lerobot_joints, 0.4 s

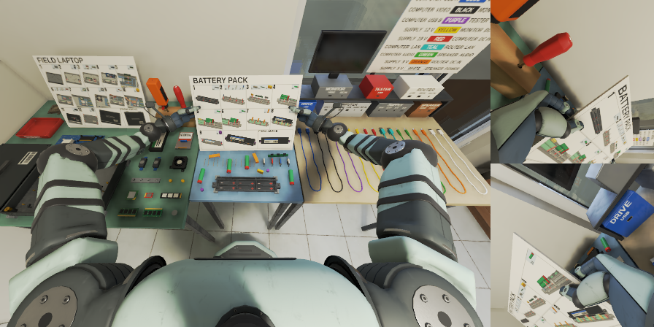R joints 90 34 26 56 -61 -10 65, 666 -183 163, 17 94 30, 87 0 -49, 0, tips 13 31 103, 17 40 105, 2 40 104, -10 40 103. L joints 91 39 34 62 -54 -16 59, 659 187 168, 17 -94 30, -86 1 50, 0, tips 12 -35 105, 18 -44 106, 2 -45 105, -10 -46 101. Torso joints 689. Base. Head 0 58. Camera 124 0 607, 53 0 -85, 0 -100 0
{"right_j1.pos": 90.4, "right_j2.pos": 34.1, "right_j3.pos": 26.1, "right_j4.pos": 55.7, "right_j5.pos": -61.2, "right_j6.pos": -9.8, "right_j7.pos": 64.9, "right_grip.pos": 0, "right_thumb_x.pos": 12.7, "right_thumb_y.pos": 30.5, "right_thumb_z.pos": 103.4, "right_index_x.pos": 17.2, "right_index_y.pos": 40.0, "right_index_z.pos": 104.7, "right_middle_x.pos": 1.8, "right_middle_y.pos": 40.4, "right_middle_z.pos": 104.1, "right_ring_x.pos": -9.8, "right_ring_y.pos": 40.1, "right_ring_z.pos": 102.6, "left_j1.pos": 90.9, "left_j2.pos": 39.2, "left_j3.pos": 34.3, "left_j4.pos": 61.8, "left_j5.pos": -54.4, "left_j6.pos": -15.6, "left_j7.pos": 58.8, "left_grip.pos": 0, "left_thumb_x.pos": 12.2, "left_thumb_y.pos": -35.0, "left_thumb_z.pos": 104.5, "left_index_x.pos": 18.0, "left_index_y.pos": -44.1, "left_index_z.pos": 106.1, "left_middle_x.pos": 1.7, "left_middle_y.pos": -44.8, "left_middle_z.pos": 104.6, "left_ring_x.pos": -10.5, "left_ring_y.pos": -45.6, "left_ring_z.pos": 101.5, "t1.pos": 688.6, "forward.pos": 0.0, "left.pos": 0.0, "turn_left.pos": 0.0, "pan.pos": -0.1, "tilt.pos": 58.1}

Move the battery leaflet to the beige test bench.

{"right_j1.pos": 93.1, "right_j2.pos": 34.8, "right_j3.pos": 25.0, "right_j4.pos": 58.4, "right_j5.pos": -60.6, "right_j6.pos": -9.7, "right_j7.pos": 64.7, "right_grip.pos": 0, "right_thumb_x.pos": 16.7, "right_thumb_y.pos": 61.5, "right_thumb_z.pos": 86.4, "right_index_x.pos": 15.7, "right_index_y.pos": 21.6, "right_index_z.pos": 94.6, "right_middle_x.pos": 3.8, "right_middle_y.pos": 33.3, "right_middle_z.pos": 100.1, "right_ring_x.pos": -8.8, "right_ring_y.pos": 35.1, "right_ring_z.pos": 99.6, "left_j1.pos": 93.7, "left_j2.pos": 39.9, "left_j3.pos": 33.2, "left_j4.pos": 64.4, "left_j5.pos": -53.4, "left_j6.pos": -15.3, "left_j7.pos": 58.6, "left_grip.pos": 0, "left_thumb_x.pos": 17.7, "left_thumb_y.pos": -70.0, "left_thumb_z.pos": 83.4, "left_index_x.pos": 14.9, "left_index_y.pos": -20.9, "left_index_z.pos": 94.1, "left_middle_x.pos": 4.5, "left_middle_y.pos": -35.9, "left_middle_z.pos": 100.2, "left_ring_x.pos": -9.6, "left_ring_y.pos": -43.3, "left_ring_z.pos": 100.3, "t1.pos": 688.6, "forward.pos": 0.0, "left.pos": 0.1, "turn_left.pos": 0.0, "pan.pos": -0.1, "tilt.pos": 58.1}
